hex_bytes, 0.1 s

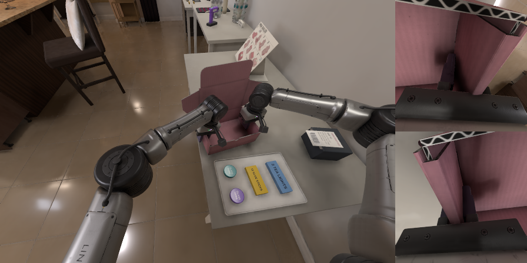R 239 499 398, 0 100 0, -95 0 -31, 9. L 22 502 326, -22 97 -7, -92 -23 -30, 21. Base. Head -22 55. Camera 533, 0 81 58, 100 0 0

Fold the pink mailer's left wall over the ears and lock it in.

8008007F3800800800B3B8008107C28008008009E8800800800800800
